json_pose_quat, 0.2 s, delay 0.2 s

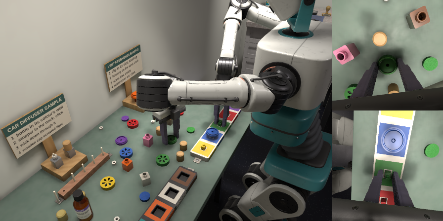R 269 51 837, 0 0 -100, 100 8 0, 24. L 399 232 814, 0 0 -100, -22 -97 0, 49. Base. Camera -109 881 1538, 51 -64 -58, -80 -60 -5
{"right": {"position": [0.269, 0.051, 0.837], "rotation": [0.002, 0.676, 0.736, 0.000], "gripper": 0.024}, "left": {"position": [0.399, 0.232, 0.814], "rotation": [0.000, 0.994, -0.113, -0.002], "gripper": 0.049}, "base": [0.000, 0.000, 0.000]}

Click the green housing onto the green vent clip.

{"right": {"position": [0.275, 0.042, 0.866], "rotation": [0.002, 0.676, 0.737, 0.000]}, "left": {"gripper": 0.039}}
